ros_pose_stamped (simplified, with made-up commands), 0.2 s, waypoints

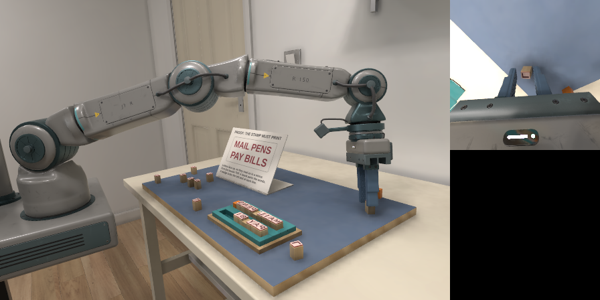R 623 -450 50, -11 -16 -98, 54 82 -20, 29. Base. Camera 109 -812 299, 46 86 -22, 87 -48 -7
pose: {position: {x: 0.6227, y: -0.4497, z: 0.0495}, orientation: {x: -0.288, y: -0.952, z: 0.095, w: 0.029}}
gripper: {position: 0.0288}
base: {forward: 0.0000, left: 0.0000, turn_left: 0.000}

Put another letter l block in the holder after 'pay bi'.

pose: {position: {x: 0.6219, y: -0.4489, z: 0.0456}, orientation: {x: -0.291, y: -0.952, z: 0.093, w: 0.029}}
gripper: {position: 0.0050}
base: {forward: 0.0008, left: 0.0000, turn_left: 0.000}
